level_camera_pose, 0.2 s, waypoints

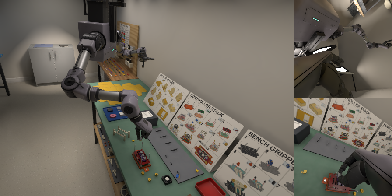R 12 598 738, -18 98 4, 98 18 13, 0, tips 13 35 124, 21 55 126, 5 45 63, -12 43 56, -28 40 51. L 32 311 1387, 64 -18 -75, 74 39 54, 96, tips 15 12 123, 26 -105 124, 5 -106 125, -16 -106 122, -40 -102 103. Base. Camera 727, 3 44 90, 100 -7 0
R503650434482598504598518513000t500500500i500500500m500500500r500500500l500500500 L508578597564482425574539554096t500500500i500500500m500500500r500500500l500500500 B500500500

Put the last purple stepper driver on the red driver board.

R503663430493597524599504513000t507522492i498478490r500499501
